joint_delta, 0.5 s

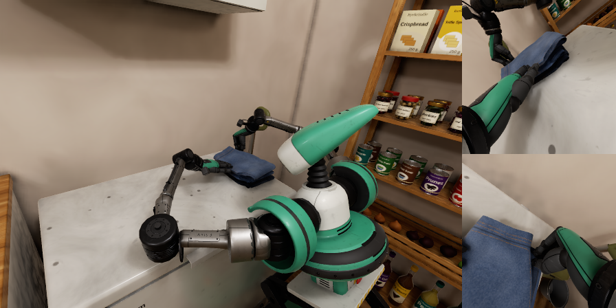R joints 125 41 -83 93 -100 84 -126, 635 -120 924, -11 8 -99, 99 1 -11, 0, tips 14 33 125, 21 48 125, 4 47 126, -12 47 122, -28 49 110. L joints 103 58 -71 103 124 -63 -46, 539 96 867, 3 -27 -96, -8 96 -28, 29, tips 56 -104 74, 27 -143 96, 4 -153 102, -18 -145 97, -39 -120 88. Torso joints 82. Base. Camera -137 620 1420, 67 -60 -44, -64 -77 8

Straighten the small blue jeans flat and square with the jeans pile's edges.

R499505502491501498487500t503524492i499488495m501493497r500500500l500500500 L504496495498493493505497t499500500i500500501m501507508r500500500l499498497 B500500500
